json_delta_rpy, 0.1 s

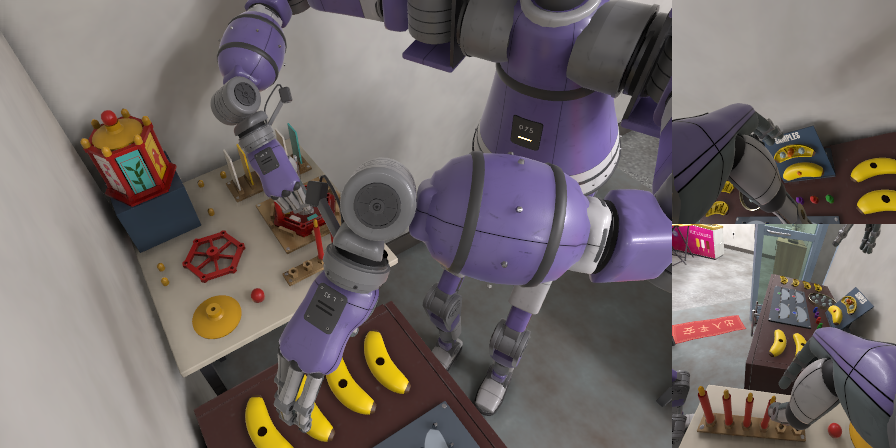R 323 -289 980, -28 20 -94, 60 80 -1, 10, tips 15 29 124, 15 65 126, 7 43 74, -10 40 66. L 605 -7 1113, 0 0 -100, -100 0 0, 96, tips 15 12 123, 21 -106 124, 4 -106 125, -13 -107 122. Base. Camera 759 192 1632, -48 -46 -75, -61 79 -8

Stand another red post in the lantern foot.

{"right": {"position": {"x": 1.2, "y": 3.3, "z": -17.7}, "rotation": {"roll": 0.2, "pitch": 0.0, "yaw": 0.1}}}
